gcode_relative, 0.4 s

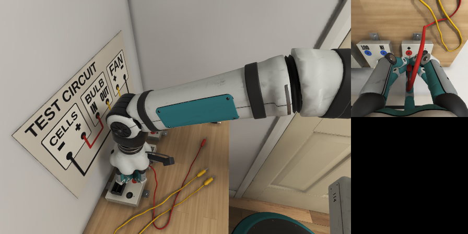R 704 158 945, 15 5 -99, 60 79 13, 9, tips 0 -14 144, 12 -5 143, 8 9 142, -7 10 142, -11 -4 143. Camera 464 326 1452, 33 -61 -72, -88 -47 -1

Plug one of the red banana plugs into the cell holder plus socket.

G91 G1 X2.8 Y1.9 Z-1.2 A-0.2 B1.6 C0.0 S0.0
M100 (ring) 0.8 -0.3 -0.7
